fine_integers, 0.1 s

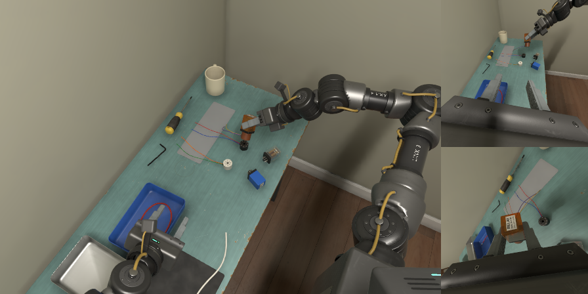R 483 -520 168, 71 21 -67, -32 -76 -57, 34. L 492 -103 293, 17 -85 -49, -97 -7 -21, 52. Camera 256 94 1033, 26 -48 -84, -88 -48 0
48261,-51969,16751,-24186,7353,-9352,3423,49160,-10338,29282,16075,-16889,11484,5185

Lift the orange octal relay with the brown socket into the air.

48944,-49186,17612,-23029,8713,-8084,110,50022,-12423,28431,15762,-16792,11061,5185
